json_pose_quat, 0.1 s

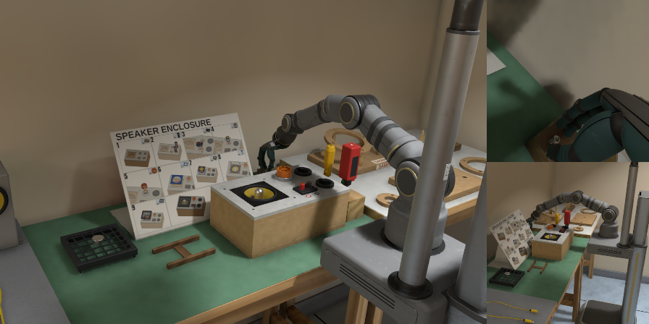R 698 -43 55, 0 1 -100, 100 0 0, 20, tips 13 23 105, 20 56 105, 5 55 105. Base. Camera -555 937 729, 76 -53 -38, -56 -83 5
{"arm": {"position": [0.698, -0.043, 0.055], "rotation": [0.003, -0.705, -0.709, -0.001], "gripper": 0.020, "thumb": [0.013, 0.023, 0.105], "index": [0.020, 0.056, 0.105], "middle": [0.005, 0.055, 0.105]}, "base": [0.000, 0.000, 0.000]}

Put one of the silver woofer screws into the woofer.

{"arm": {"position": [0.699, -0.044, 0.047], "gripper": 0.019}}
